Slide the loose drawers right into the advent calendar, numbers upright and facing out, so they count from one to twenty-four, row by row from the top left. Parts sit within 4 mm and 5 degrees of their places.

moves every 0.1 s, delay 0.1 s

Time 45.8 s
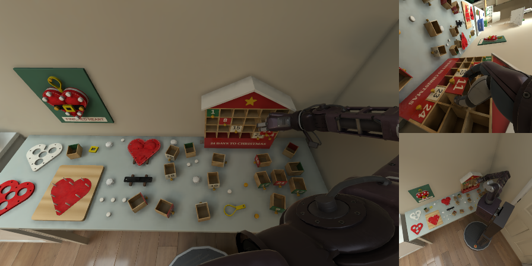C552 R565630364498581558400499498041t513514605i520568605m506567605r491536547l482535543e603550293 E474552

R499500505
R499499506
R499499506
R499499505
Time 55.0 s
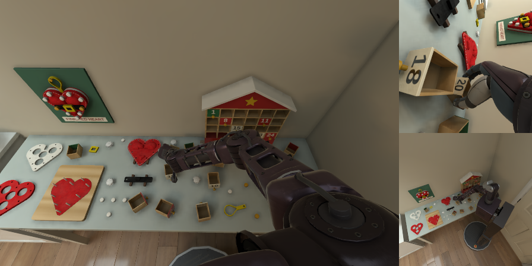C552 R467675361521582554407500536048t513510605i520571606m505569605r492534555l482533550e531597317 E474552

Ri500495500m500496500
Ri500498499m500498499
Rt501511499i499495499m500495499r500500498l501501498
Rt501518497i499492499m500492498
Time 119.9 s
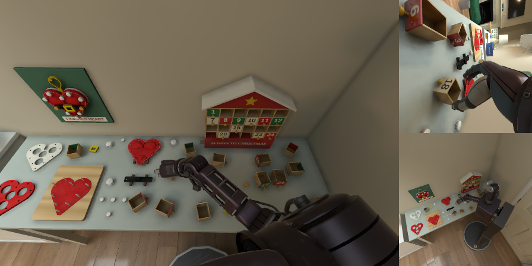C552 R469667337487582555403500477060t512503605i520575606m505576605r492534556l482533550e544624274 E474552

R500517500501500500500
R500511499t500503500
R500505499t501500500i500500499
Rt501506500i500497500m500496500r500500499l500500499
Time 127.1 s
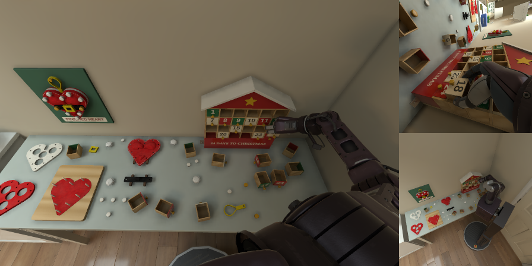C552 R578642371500581559400499500045t513510605i520567605m505567605r491536547l481535543e594590284 E474552

R499499493t500491500i500508500m500508500l500500502
R499499488501500500500t500494500r500499505l500499503
R499500483503500500500t500498500i500502500m500502500r500499504l501498505
R499501482506500500500
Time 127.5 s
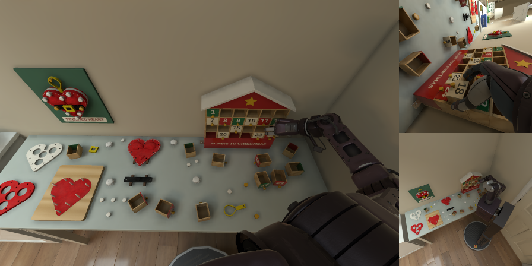C552 R578642368500580560400499500061t513502605i520575605m505575605r491535550l481535545e596590281 E474552

R500501483509500500500t500501500r501499503l500500502
R506501488511500499500l500500501
R512501494511500499500r500500502l500500501
R515502499510501500500r500500502l501499502
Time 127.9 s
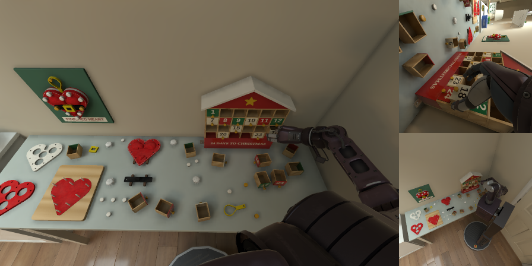C552 R580642363500572570400500500060t513503605i520576605m505576605r492533554l482534549e597593271 E474552

R515502501509501500500
R510501506507500500500r500500501
R504500511504500499500
R500500514
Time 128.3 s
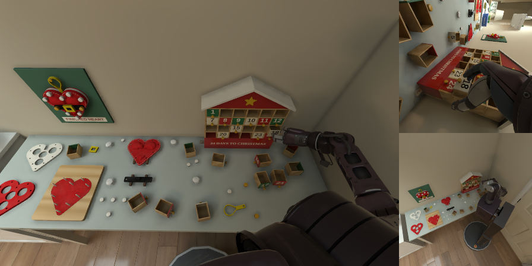C552 R585643364500564577400499500060t513503605i520576605m505576605r492533555l482533550e594597269 E474552

R499500515
R499499514500500500500
R499499511
R499499508
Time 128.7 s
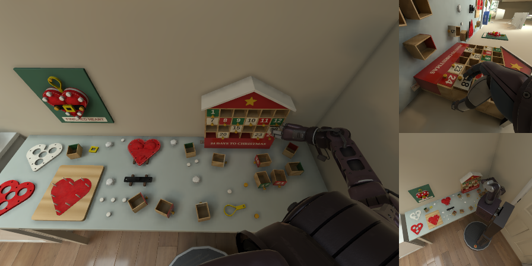C552 R585643370500563578400500501060t513503605i520576605m505576605r492534555l482533550e593597275 E474552

R499499505
hold
hold
R495500490
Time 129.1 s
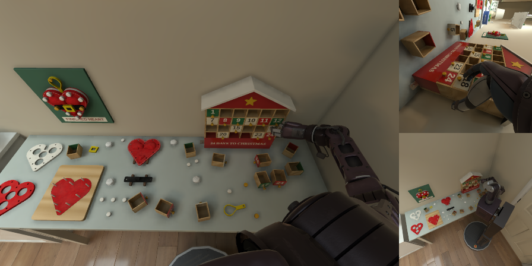C552 R585643372500563577400500500060t513503605i520576605m506575605r492534555l482533550e592597278 E474552

R490501477500499500500e503506475
R478504465499495500500e503507467
R467504461499490500500e502506468
R454506463499486500500e500505473
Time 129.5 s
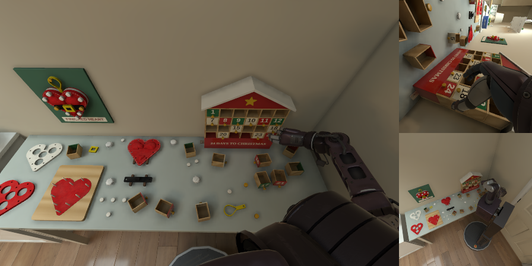C552 R580644362497564577400500496060t513503605i520576605m505576605r492534555l482533550e593599269 E474552

R447507466499485500500e498505480
R442508469498484500500e497505486
R441508471498484500500
R440508472498483500500
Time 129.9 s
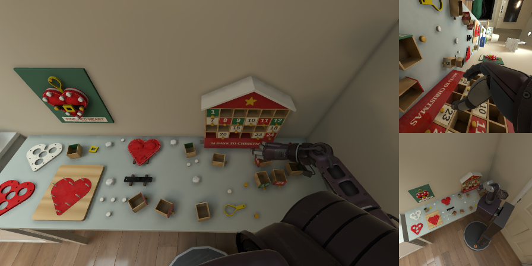C552 R559646348482565574403500476060t513503605i520576605m505576605r492534555l482533550e593600260 E474552

R441508472498483500500
R441508472498482500500
R442508471499481500500
R441507471499480499500e489510510
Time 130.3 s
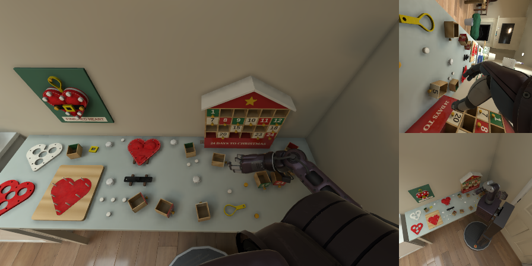C552 R535650336466567566411500454060t513503605i520576605m505576605r492534555l482533550e592602260 E474552

R441507471498480499500
R442507471498481499500
R442508470498481499500
R441507469499480499500
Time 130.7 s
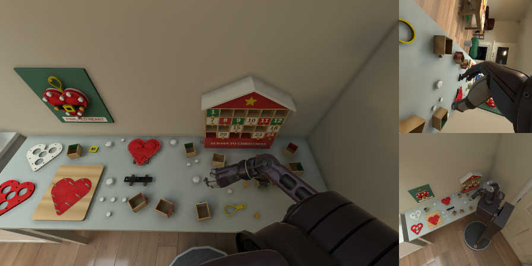C552 R511653324451568554427500432060t513503605i520576605m505576605r492534555l482533550e587606264 E474552

R442507469499481499500e470520516
R442507469499482499500
R443508470499482499500
R450510473499483499500
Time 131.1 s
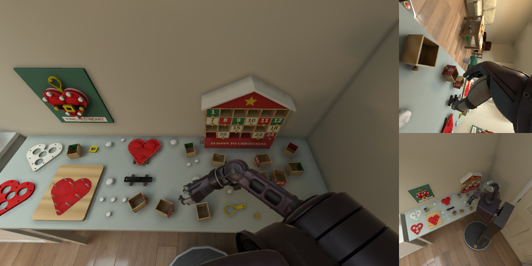C552 R488656311440570539446501416060t513503605i520576605m505576605r492534555l482533550e575614270 E474552

R459513478499486499500
R471514484499491499500
R481514489
R490512494
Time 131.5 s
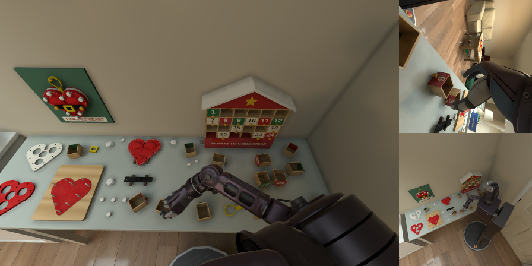C552 R473661302435571527462500408060t513503605i520576605m505576605r492534555l482533550e563620275 E474552

R495509497
hold
hold
hold
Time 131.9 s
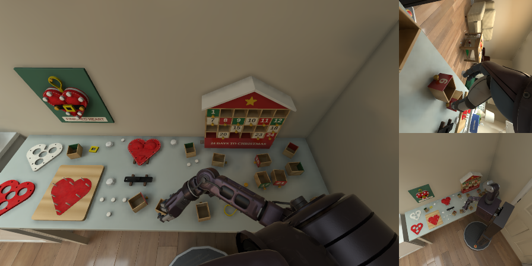C552 R471664301435571527462500408060t513503605i520576605m505576605r492534555l482533550e560621274 E474552

hold
R500510499
R501520499
R500524499
R500522500t500504500i500496500m500496500
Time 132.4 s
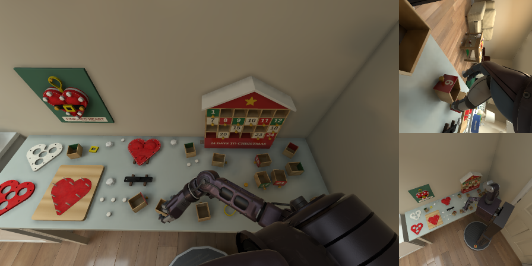C552 R472669301435571527462500408060t513503605i520576605m505576605r492534555l482533550e559621274 E474552

R500517500i500498500m500498500l500500499
R500511500i500497500m500497500
R499505499t500505500i500497500m500497500
Rt500499500i500499500m500499500
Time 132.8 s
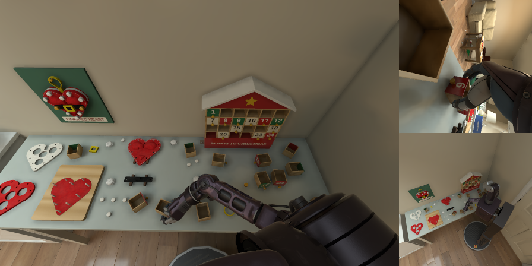C552 R472675301435571527462500408054t513507605i520573605m505573605r492534555l482533550e557622273 E474552

R499500499500499500500t500499500l500500501
Rt500504500i500495500m500495500
Rt500504500m500495500
Rt500504500i500495500m500495500
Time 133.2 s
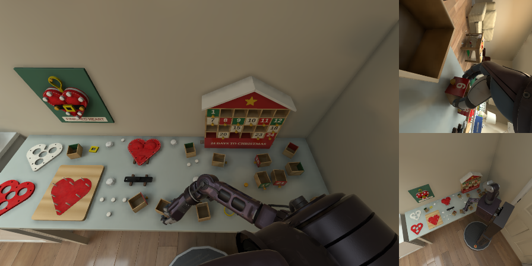C552 R472675301434571526462500407048t513509605i520569605m505569605r492534555l482533550e556622273 E474552

Rt500504500i500495500m500495500
Ri500498500m500498500l500500499
Rt500511499i499496500m500496499r500500498l500500498
Rt501518497i499493499m500493498l501500498
Rt501518497i499492499r500500497l501500498
Rt501519496i499489498m500490497l501500498
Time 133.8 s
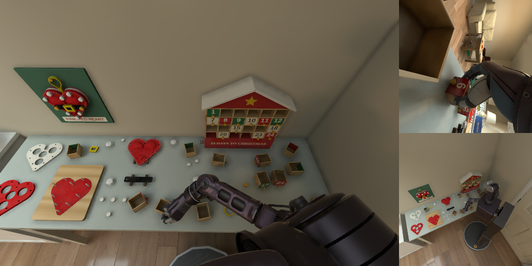C552 R472675301435571526462500407041t513512605i520566606m505566605r492534554l482533549e556622273 E474552

Rr500500498
Rr500500498l500500498
Rm499490498r500500498l500500498
hold
Rr500500498l500501498
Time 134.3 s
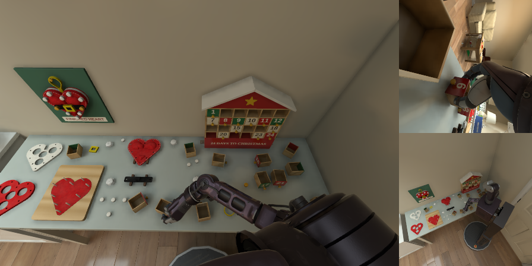C552 R472675301435571526462500407041t513512604i520565605m505565605r492533550l482533546e556622273 E474552

R501494501
R504483502
R512473505501503500500r499501499l500501499
R524466510501508500500e530490493
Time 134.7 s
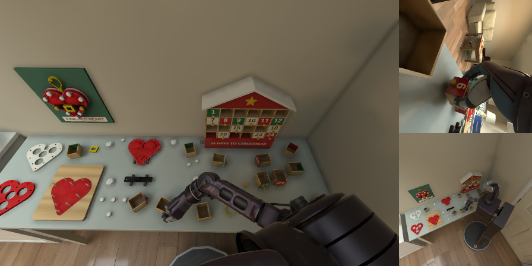C552 R473671301435571527462500407041t513512604i520565605m505565605r492533549l482534544e558622274 E474552

R537466515500512500500e538486489
R548469519500515500500
R554474521500516500500r500501499l500501499
R556476523500516501500
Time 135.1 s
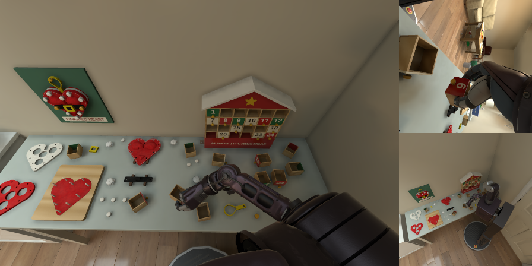C552 R489658308441571538447501415041t513512604i520565605m505565605r491534548l482535543e572616271 E474552

R555478524500516501500
R556478525500518500500e534473483
R556478524500519500500
R555478524500519500500
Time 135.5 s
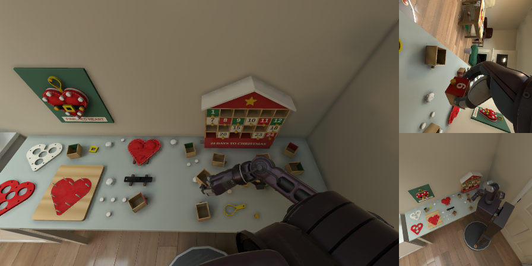C552 R512649318450571550428500430041t513512604i520565605m505565605r491535547l482536543e588605265 E474552

R554477525501519500500
R555477526501520499500
R554476526500520499500e512484483
R554476527500521499500
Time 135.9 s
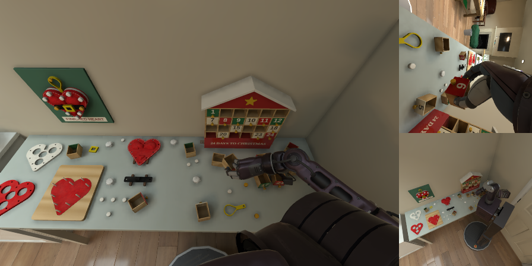C552 R535640329465570562413500451041t513512604i520565605m505565605r491535547l482536543e597595258 E474552

R553475527500521500500
R553475527500520500500
R552474528500519500500
R551475530500518499500
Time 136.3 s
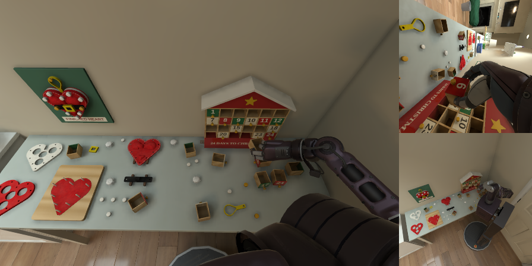C552 R557629340483571569403500477041t513512604i520565605m505565605r491535547l482536543e601590254 E474552

R546477531500517499500
R538480532501515499500
R526485530501511500500
R515491526
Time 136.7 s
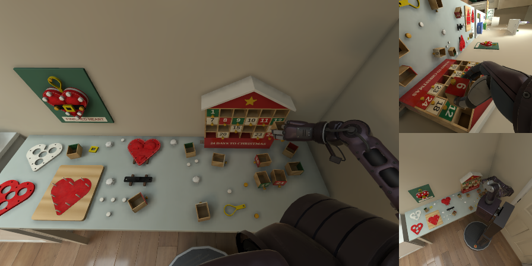C552 R575621353499571571400500498041t513512604i520565605m505565605r491535547l482536543e603586258 E474552

R508496520
R503498513
R500499506500500499500
hold
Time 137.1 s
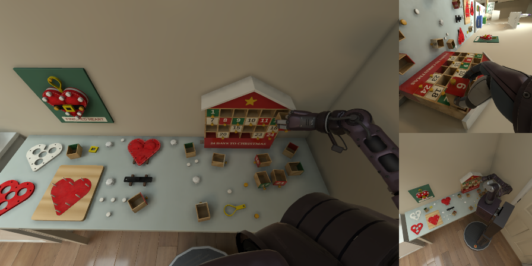C552 R578619360500571571400500501041t513512604i520565605m505565605r491535547l482536543e603584264 E474552

R498500500
hold
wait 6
R498499502
R498499504501498501500
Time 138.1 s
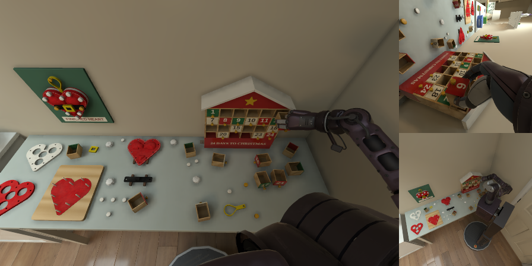C552 R578619360501571571400500501041t513512604i520565605m505565605r491535547l482536543e603584265 E474552

R498499506
R499500506
R499500506
R499499506
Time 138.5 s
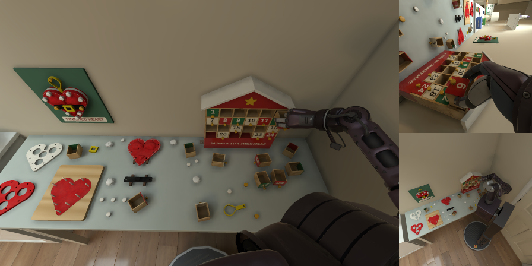C552 R578619362499570571400499499041t513512604i520565605m505565605r491535547l482536543e603584267 E474552

R499499506
R499500506
R499500506
R499499506
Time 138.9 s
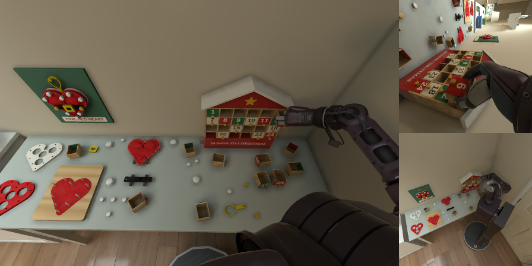C552 R578619365499570571400499499041t513512604i520565605m505565605r491535547l482536543e603583270 E474552

R498499505
R498499505
R499500506
R499500506
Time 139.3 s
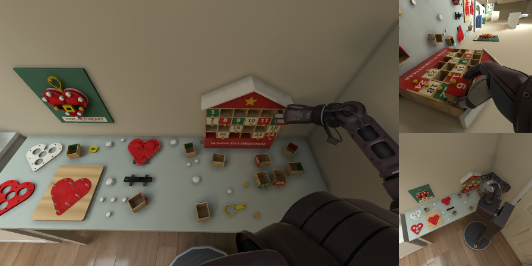C552 R578619367499570571400499499041t513512604i520565605m505565605r491535547l482536543e602583272 E474552

R499499506
R499499506
R499500506
R498499506
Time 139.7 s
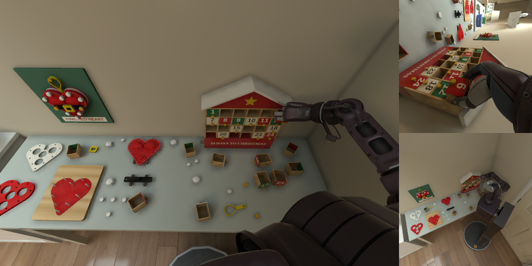C552 R578619370499570571400499499041t513512604i520565605m505565605r491535547l482536543e602582275 E474552

R499499504
hold
R499500500
hold
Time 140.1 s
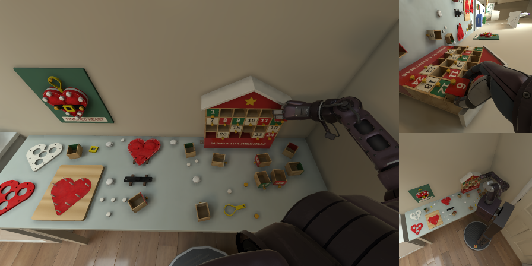C552 R578619371499570571400499499041t513512604i520565605m505565605r491535547l482536543e602582277 E474552

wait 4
Rt500512499i500494500m500494499r500501500
Rt500502500i500499500m500499500r500501500
Rt500498500i500502500m500502500r500499500
R498500499t500497500i500504500m500504500r500499500
Rt500493500i500508500m500509500r500499501l500499501
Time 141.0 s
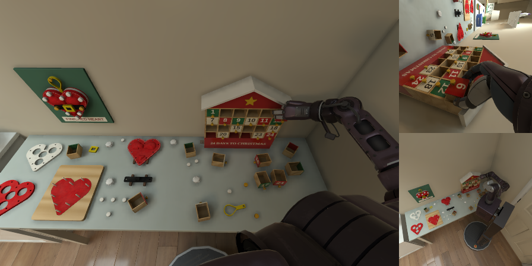C552 R578619371499570571400499499044t512509605i520566605m505566605r492535547l482536543e602582276 E474552

Rt500492500i500508500m500510500r500500502l501498502
R499499500t500495500m500506500r500499505l500499503
Rt500499500r500499504l501498504
Rl500499505
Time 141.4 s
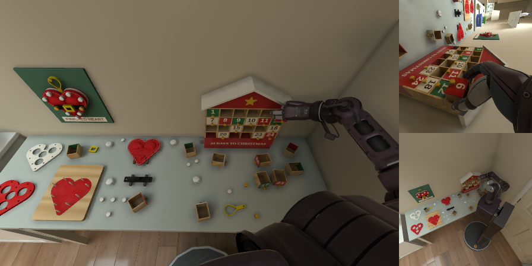C552 R578619371499570571400499499060t512502605i520574605m505576605r492534550l482534545e602582276 E474552

Rr500500502
R499500498
R499500496r500500502
R499500492r500500502
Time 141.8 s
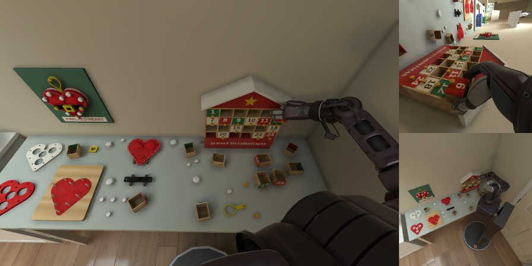C552 R578619371499570571400499499060t512503605i520575605m505576605r492534553l482533549e602582276 E474552

R498499487501500500500
R498499483502500500500
R499500482503500500500
R503500486503500500500
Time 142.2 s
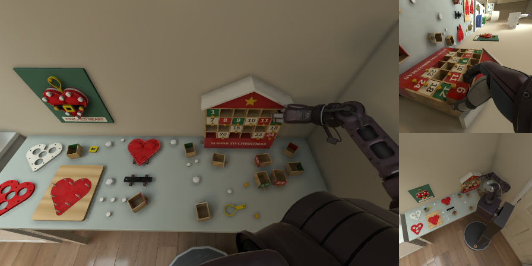C552 R578619366499569572400499499060t512503605i520575605m505576605r492533555l482533549e602583271 E474552

R508501492504501500500
R513501497504501499500
R516501500504501499500
R514500503
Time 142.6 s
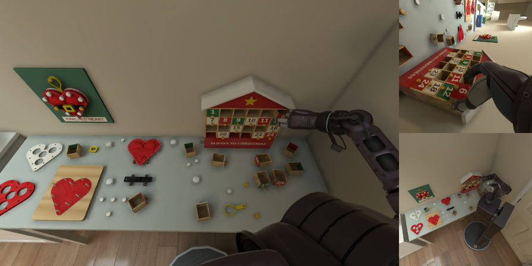C552 R581619363500565576400500500060t512503605i520575605m505576605r492533555l482533549e602586266 E474552

R508500507502500500500
R502499512
R499500515
R499500515
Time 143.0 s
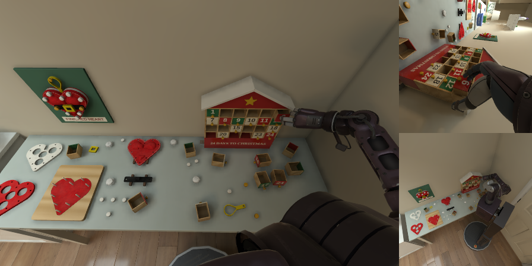C552 R585619365500563578400500500060t512503605i520575605m505576605r492533555l482533550e601587268 E474552

R499500513
R499499510
R499499507
R499499504
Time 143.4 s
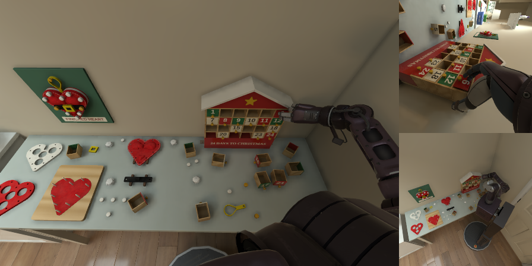C552 R585619371500563578400500500060t512503605i520575605m505576605r492533555l482533550e601586273 E474552

hold
hold
Re502496501
Re507485501
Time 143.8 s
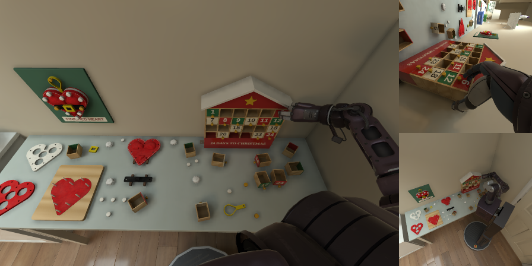C552 R585619372500563578400500500060t512503605i520575605m506575605r492533555l482533550e600586274 E474552

Re511475502
Rm499501500e512471504
Re510472506
Rm498501501e507475506
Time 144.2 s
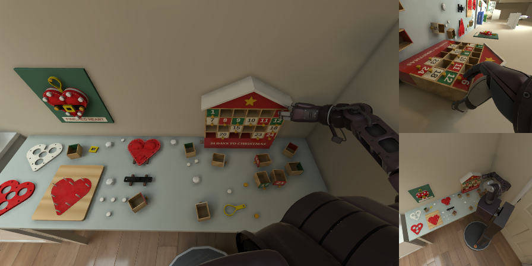C552 R585619372500563578400500500060t512503605i520575605m506575605r492533555l482533550e604578275 E474552

Re505477506
hold
Rm498502500
hold
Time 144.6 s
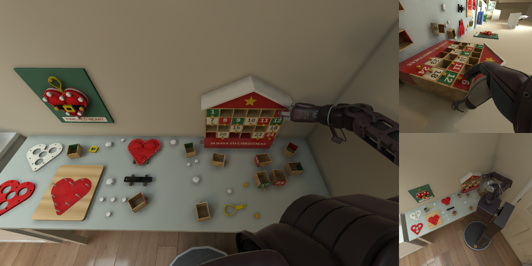C552 R585619372500563578400500500060t512503605i520575605m505575605r492533555l482533550e606569277 E474552

hold
R497501491
R494503480500502500500
R489509470503506500500m501500500
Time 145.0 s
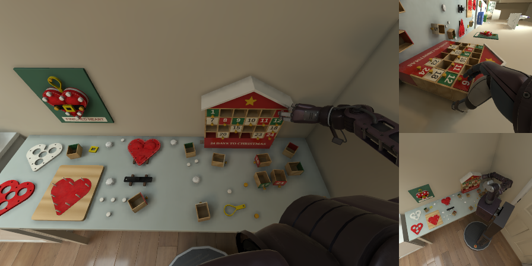C552 R585620369500563578400500500061t512503605i520575605m504577605r492533555l482533550e607569275 E474552

R484514466507510500500m501499500
R477522470510514500500m501499500
R472527477511517500500
R469530486511519499500
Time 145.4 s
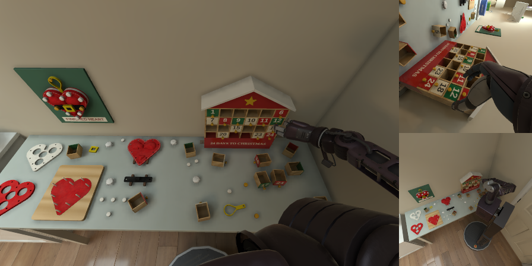C552 R579626358512555583401499515060t512503605i520575605m505576605r492533555l482533550e608574261 E474552

R470530490510520498500
R473529493509521498500
R475528493507522498500
R478527495504525498500
